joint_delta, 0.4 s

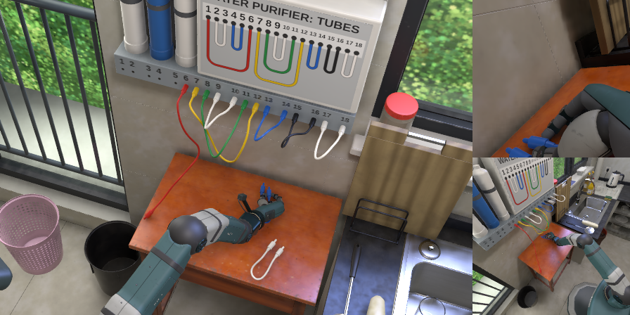R joints 14 61 84 -32 73, 811 -151 10, 79 40 -47, 44 -90 -2, 3, tips 16 33 124, 17 58 125, 6 44 66. Torso joints 513. Base. Camera -333 -455 1649, 59 22 -78, 40 -91 4

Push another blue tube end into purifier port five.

R498501527450523502t500498500i500502500m500500501 B500500500
